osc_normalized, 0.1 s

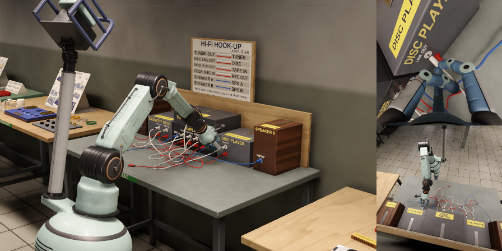R 699 130 72, 68 -9 -72, -73 -9 -68, 14, tips 0 29 103, 8 2 141, -8 1 142. Base. Camera -931 -1426 745, 66 72 -24, 74 -68 0

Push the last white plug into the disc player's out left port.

[0.000, 0.000, 0.000, 0.000, 0.000, 0.000, 1.00, 0.000, 0.000, 0.000, 0.000, 0.000, 0.000, 0.000, 0.000, 0.000, 0.000, 0.000, 0.000]
